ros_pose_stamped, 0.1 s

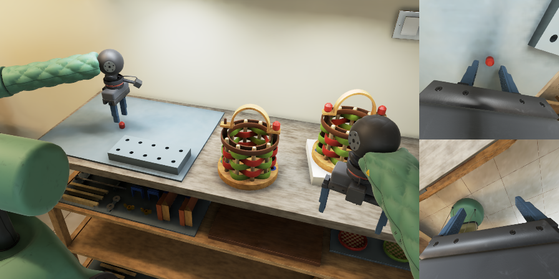R 525 -486 138, 0 0 -100, 0 -100 0, 110. L 677 364 61, 0 0 -100, -97 -26 0, 46. Camera -93 -517 718, 69 44 -57, 53 -85 -1
right_pose: {position: {x: 0.5246, y: -0.4858, z: 0.1384}, orientation: {x: 1.000, y: 0.000, z: -0.001, w: 0.000}}
right_gripper: {position: 0.1100}
left_pose: {position: {x: 0.6773, y: 0.3645, z: 0.0613}, orientation: {x: 0.793, y: -0.609, z: 0.002, w: 0.001}}
left_gripper: {position: 0.0462}

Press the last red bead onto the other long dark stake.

right_pose: {position: {x: 0.5247, y: -0.4858, z: 0.1383}, orientation: {x: 1.000, y: 0.000, z: -0.001, w: 0.000}}
left_pose: {position: {x: 0.6769, y: 0.3642, z: 0.0594}, orientation: {x: 0.794, y: -0.608, z: 0.001, w: 0.000}}
